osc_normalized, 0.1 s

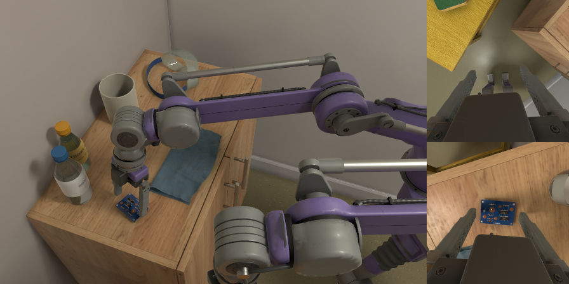R 678 -382 838, 18 9 -98, 45 -89 0, 78. L 565 -46 975, 0 0 -100, 0 -100 0, 80. Camera 680 132 1686, -24 -56 -79, -92 38 1

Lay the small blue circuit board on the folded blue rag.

[0.001, -0.002, -0.044, 0.000, 0.000, 0.000, -0.96, 0.000, 0.000, 0.000, 0.000, 0.000, 0.000, -1.00]
